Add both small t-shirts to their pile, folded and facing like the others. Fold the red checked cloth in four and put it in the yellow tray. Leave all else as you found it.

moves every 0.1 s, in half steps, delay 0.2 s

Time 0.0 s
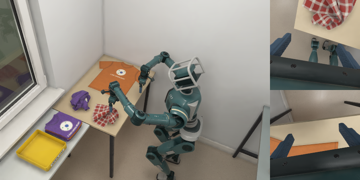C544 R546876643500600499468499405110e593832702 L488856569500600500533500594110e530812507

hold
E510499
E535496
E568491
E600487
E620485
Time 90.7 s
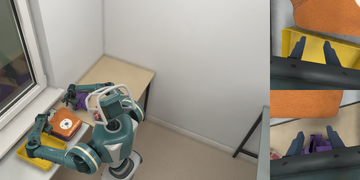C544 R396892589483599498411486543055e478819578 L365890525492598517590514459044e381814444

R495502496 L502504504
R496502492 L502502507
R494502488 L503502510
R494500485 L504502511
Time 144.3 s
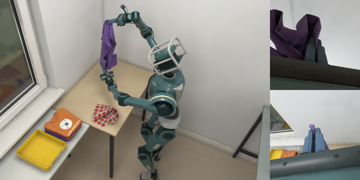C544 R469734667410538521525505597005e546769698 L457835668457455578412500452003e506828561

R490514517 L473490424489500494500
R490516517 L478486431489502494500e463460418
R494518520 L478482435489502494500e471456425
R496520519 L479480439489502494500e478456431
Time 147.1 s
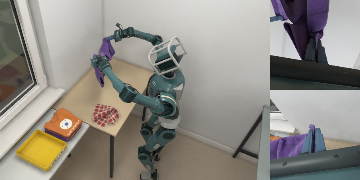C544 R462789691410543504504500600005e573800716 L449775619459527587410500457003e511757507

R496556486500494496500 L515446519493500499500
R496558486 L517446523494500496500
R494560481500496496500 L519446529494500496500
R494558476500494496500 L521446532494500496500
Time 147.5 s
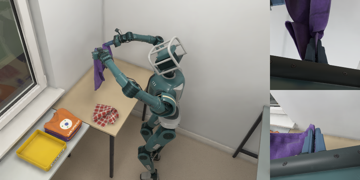C544 R461801688411545500500500600005e576802717 L452763622460533585410500457003e515751512

R495558474500494496500 L523446536495500498500
R495560474500496496500 L522448539495500498500
R495560469501496497500e491504500 L522448540493500499500
R496558471499496498500e491502500 L522452540494500496500e513492558
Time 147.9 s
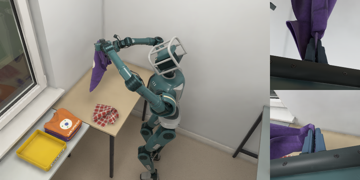C544 R460814684412548497497500600005e575804717 L456752629461538584410501457003e518746521

R498536481499496498500 L516470526
hold
L499496498501500502500
hold
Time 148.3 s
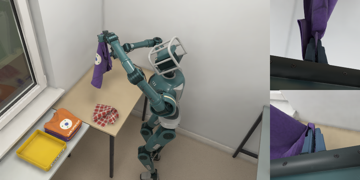C544 R459825679413549495494500600005e574805716 L461743637462543582410501457003e521744532

hold
hold
hold
R500500500500500500534
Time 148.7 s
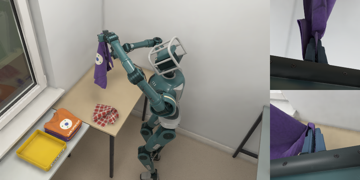C544 R459825678413549495494500600005e574805716 L461743637461542582410500457003e521744532

hold
hold
hold
hold
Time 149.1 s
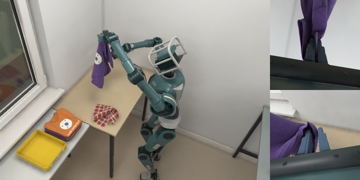C544 R459825678413549495494500600021e574805716 L460742637461542582410500457003e521744532

hold
hold
hold
hold
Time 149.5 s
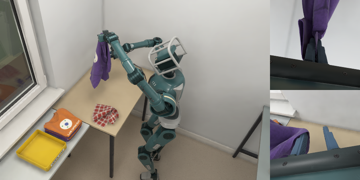C544 R459825678413550495494500600039e574805716 L461742637461542582410500457003e521744532

hold
hold
hold
R503500501499500498509
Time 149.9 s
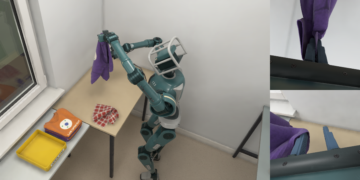C544 R459825678413549495494500600039e574805716 L461742637461542582410500457003e521744532

R519502504501502493500
R538500507502502490513
R547500507501500488500
R546502506500496489504
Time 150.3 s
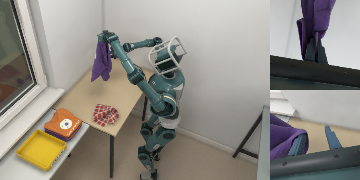C544 R461825679414552495495500600048e575805716 L460743637461542582410500457003e521744532

R543504503499490494500
R542510501501486497503
R543518498500484500500
R542522497500482500504
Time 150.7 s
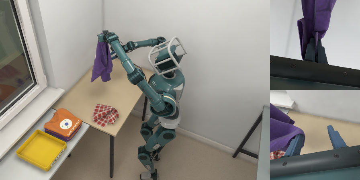C544 R470825680418557494493500600060e583803717 L461742637461542582410500457003e521744532

R542528492500482500500
R538528492500484500500
R524520496499490498500
hold
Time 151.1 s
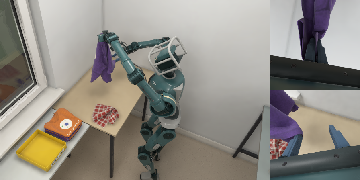C544 R480830679420557483479500598067e594802716 L461742637461542582410500457003e521744532

hold
hold
hold
hold
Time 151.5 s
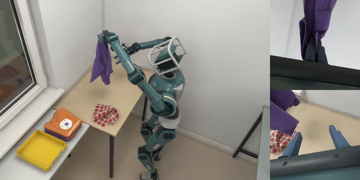C544 R483832679421558479475500597067e598802716 L461742637461542582410500457003e521744532

hold
hold
hold
hold
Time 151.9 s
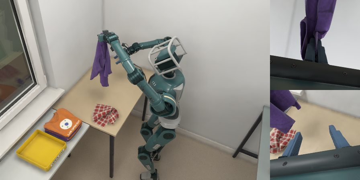C544 R483832679421558479475500597067e598802716 L461742637461542582410500457003e521744532

hold
hold
hold
hold
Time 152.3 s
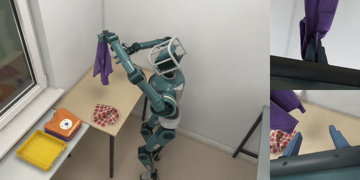C544 R483832679421558479475500597067e598802716 L461742637461542582410500457003e521744532

hold
hold
hold
hold
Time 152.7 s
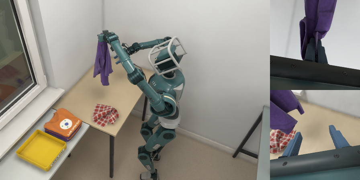C544 R483832679421558479475500597067e598802716 L461742637461542582410500457003e521744532

hold
hold
hold
hold
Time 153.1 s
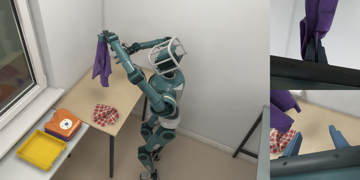C544 R483832679421558479475500597067e598802716 L461742637461542582410500457003e521744532

hold
hold
hold
hold
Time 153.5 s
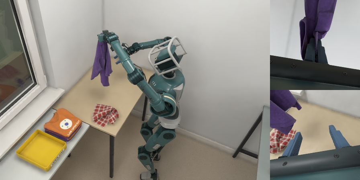C544 R483832679421558479475500597067e598802716 L461742637461542582410500457003e521744532

hold
hold
hold
hold
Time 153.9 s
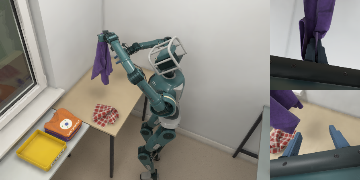C544 R483832679421558479475500597067e598802716 L461742637461542582410500457003e521744532

hold
hold
hold
hold
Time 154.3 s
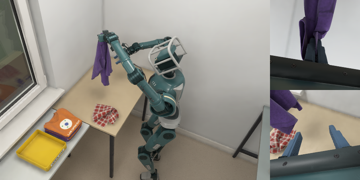C544 R483832679421558479475500597067e598802716 L461742637461542582410500457003e521744532

hold
hold
hold
hold
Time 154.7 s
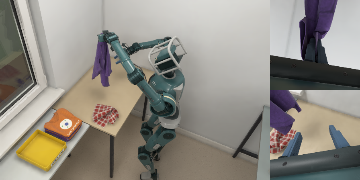C544 R483832679421558479475500597067e598802716 L461742637461542582410500457003e521744532

hold
hold
hold
hold
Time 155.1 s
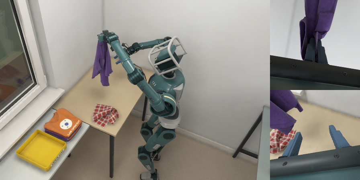C544 R483832679421558479475500597067e598802716 L461742637461542582410500457003e521744532

hold
hold
hold
hold
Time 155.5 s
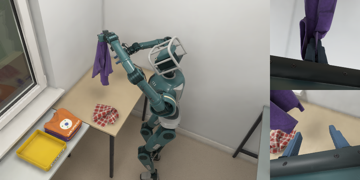C544 R483832679421558479475500597067e598802716 L461742637461542582410500457003e521744532

hold
hold
hold
hold
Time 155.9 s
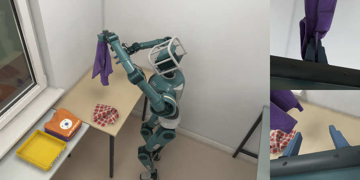C544 R483832679421558479475500597067e598802716 L461742637461542582410500457003e521744532

R489498505501498502500 L506510495494496487500
R478498510499498503500 L515522489489490476500
R474498511499498503500 L519526489488486473500
R477498512499498503500 L519528489487486471500
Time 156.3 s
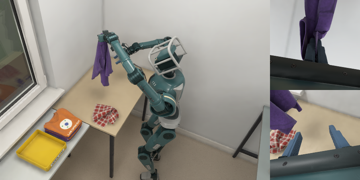C544 R482832679421557479474500597067e597802716 L461743636462545581410503456003e521743532

R479498512500496504500 L517524490487488471500
R479498512 L515524489485488472500
R480498509499498503500 L516522491485488472500
R484498507499498503500 L514518492488486473500
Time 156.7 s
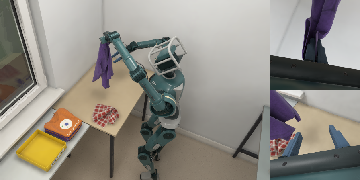C544 R477832681420556477473500596067e593803716 L465748634465558573416515448003e524742535

R486498508499498503500 L513516494490484474500
R489498505499498503500 L511514495493482475500
R489498505499496503500 L509512496498478477500
R491498504499496503500 L509510496502474479500
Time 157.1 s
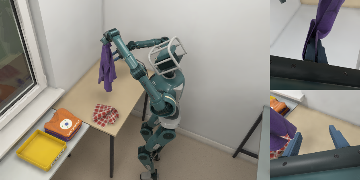C544 R473831683419553475470500596067e591803717 L468753632472573563428527436003e525742542

R491498504501496502500 L508510494502474479500
R492498501501496502500 L508510494504474479500
R491498504 L509508496504474481500
R491498504499498503500 L509508496503474481500
